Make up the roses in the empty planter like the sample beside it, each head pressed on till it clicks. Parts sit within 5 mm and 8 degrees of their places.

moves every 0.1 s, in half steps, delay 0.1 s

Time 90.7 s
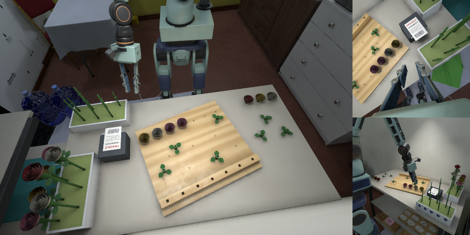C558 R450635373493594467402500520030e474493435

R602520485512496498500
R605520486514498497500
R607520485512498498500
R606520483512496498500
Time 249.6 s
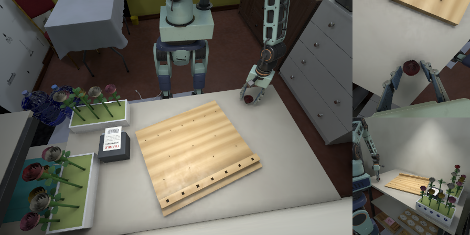C558 R587675388500600500415500553062e563529424

R500502500
hold
hold
R500500500500500500481
hold
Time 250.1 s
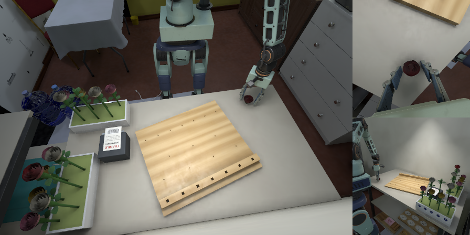C558 R587675388500600500415501553061e563529424

hold
hold
hold
hold
R497488499
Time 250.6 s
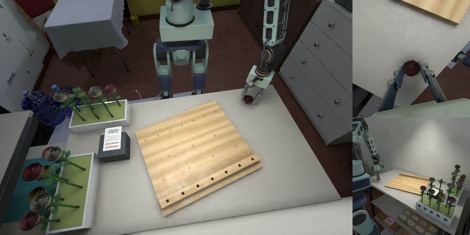C558 R587675388500600500415501553047e563529424

R493464498
R473444496
R444436491
R422438486500498500500
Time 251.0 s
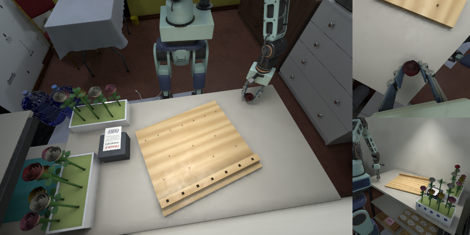C558 R585668387501600499415501553047e560523425

R410444484
R406450483501498502500
R404452484501496502500
R402454484501494502500
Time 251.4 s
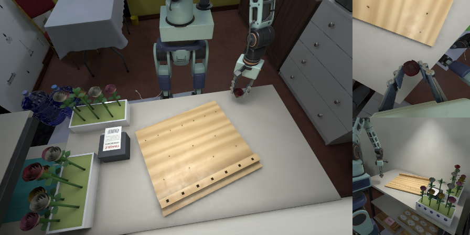C558 R563654384501600499414502551047e542508425

R402456484501494502500
R404456484501496502500
R401456482501496502500
R402458484501494502500
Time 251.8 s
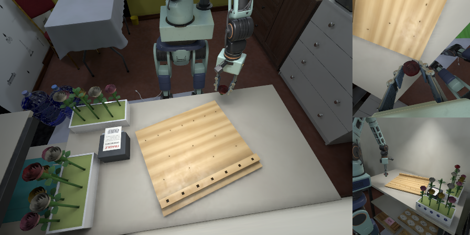C558 R544645381501600499412502548047e530501425

R402456484501494502500
R400456485501496502500
R401458482501496502500
R401456482501494502500
